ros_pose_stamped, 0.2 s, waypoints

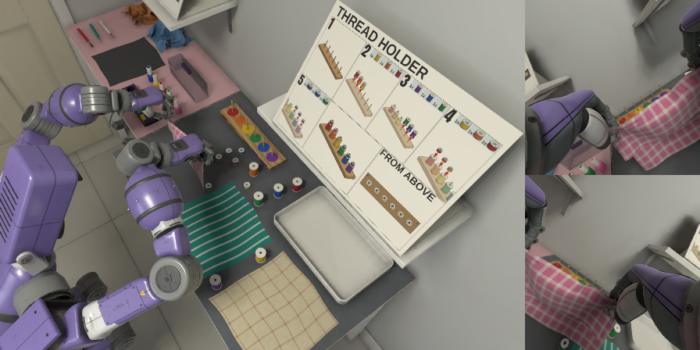R 645 -39 197, 34 -2 -94, 94 -7 34, 1, tips 16 41 123, 21 57 124, 4 58 124, -13 54 121. L 661 160 197, 34 -2 -94, -94 7 -34, 0, tips 15 -42 122, 21 -56 125, 5 -59 124, -12 -55 122. Base. Camera 349 -653 1081, 37 43 -83, 76 -65 0
right_pose: {position: {x: 0.6450, y: -0.0385, z: 0.1966}, orientation: {x: 0.721, y: 0.671, z: 0.119, w: 0.126}}
right_gripper: {position: 0.0012}
right_thumb: {thumb_x: 0.0161, thumb_y: 0.0412, thumb_z: 0.1225}
right_index: {index_x: 0.0206, index_y: 0.0566, index_z: 0.1243}
right_middle: {middle_x: 0.0040, middle_y: 0.0581, middle_z: 0.1244}
right_ring: {ring_x: -0.0126, ring_y: 0.0544, ring_z: 0.1213}
left_pose: {position: {x: 0.6606, y: 0.1596, z: 0.1969}, orientation: {x: -0.670, y: 0.722, z: -0.125, w: 0.117}}
left_gripper: {position: 0.0005}
left_thumb: {thumb_x: 0.0153, thumb_y: -0.0417, thumb_z: 0.1223}
left_index: {index_x: 0.0211, index_y: -0.0556, index_z: 0.1247}
left_middle: {middle_x: 0.0046, middle_y: -0.0586, middle_z: 0.1243}
left_ring: {ring_x: -0.0123, ring_y: -0.0546, ring_z: 0.1216}
base: {forward: 0.0000, left: 0.0000, turn_left: 0.000}

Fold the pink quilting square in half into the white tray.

right_pose: {position: {x: 0.6548, y: -0.0732, z: 0.1966}, orientation: {x: 0.734, y: 0.658, z: 0.113, w: 0.124}}
right_gripper: {position: 0.0008}
right_thumb: {thumb_x: 0.0161, thumb_y: 0.0422, thumb_z: 0.1221}
right_index: {index_x: 0.0205, index_y: 0.0568, index_z: 0.1245}
right_middle: {middle_x: 0.0040, middle_y: 0.0587, middle_z: 0.1243}
right_ring: {ring_x: -0.0126, ring_y: 0.0543, ring_z: 0.1213}
left_pose: {position: {x: 0.6628, y: 0.1314, z: 0.1969}, orientation: {x: -0.658, y: 0.734, z: -0.123, w: 0.111}}
left_gripper: {position: 0.0012}
left_thumb: {thumb_x: 0.0154, thumb_y: -0.0441, thumb_z: 0.1214}
left_index: {index_x: 0.0208, index_y: -0.0536, index_z: 0.1240}
left_middle: {middle_x: 0.0046, middle_y: -0.0589, middle_z: 0.1242}
left_ring: {ring_x: -0.0123, ring_y: -0.0559, ring_z: 0.1216}
